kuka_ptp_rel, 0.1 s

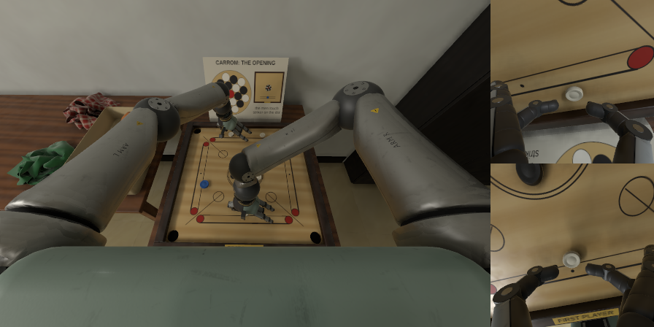R joints 87 5 -117 117 -66 -15 -60, 320 -3 25, 0 0 -100, -18 -98 0, 37, tips 0 -28 129, 23 102 129, 0 26 130, -23 102 129. L joints 81 -1 -117 32 -52 11 21, 751 77 27, 27 -9 -96, 35 94 1, 37, tips 0 28 129, 23 -99 133, 0 -27 131, -23 -101 130. Torso joints 719. Base. Head 0 57. Camera 126 0 682, 54 0 -84, 0 -100 0

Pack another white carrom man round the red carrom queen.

R: PTP_REL {A1 -0.42, A2 -0.11, A3 -0.31, A4 -0.46, A5 0.26, A6 -0.33, A7 -0.35}
R: GRIP(36.7)
L: GRIP(36.9)
